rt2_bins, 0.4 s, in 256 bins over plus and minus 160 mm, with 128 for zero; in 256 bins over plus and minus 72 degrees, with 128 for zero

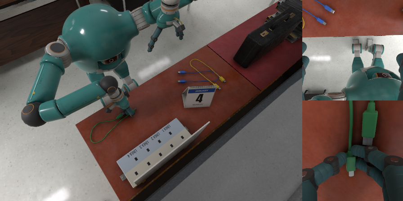R 482 -70 17, 22 18 -96, -95 -17 -25, 6, tips 0 -16 145, 12 6 145, -12 9 146. L 404 171 305, 0 0 -100, 0 -100 0, 126, tips 0 75 145, 12 -74 147, -12 -74 147. Base. Camera 839 -189 844, -38 27 -89, 54 84 2

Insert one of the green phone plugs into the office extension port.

0 129 128 141 128 127 128 255 128 131 126 128 125 126 128 125 126 128 128 128 128 128 128 0 128 128 128 128 128 128 128 128 128 128 128 128
